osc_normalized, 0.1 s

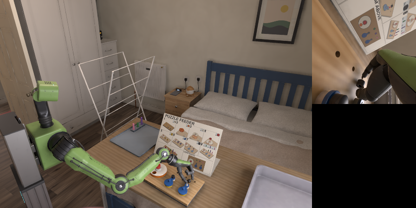R 586 -580 43, -12 -67 -74, 99 -17 0, 18, tips 15 24 124, 15 70 126, 7 44 72, -10 41 66. Base. Camera -174 -1164 995, 59 67 -44, 74 -67 -2

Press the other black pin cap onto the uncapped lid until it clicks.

[-0.007, 0.000, 0.017, 0.055, -0.005, -0.069, 0.62, 0.000, 0.000, 0.000, 0.000, 0.000, 0.000, 0.000, 0.000, 0.000, 0.000, 0.000, 0.000, 0.000, 0.000, 0.000]
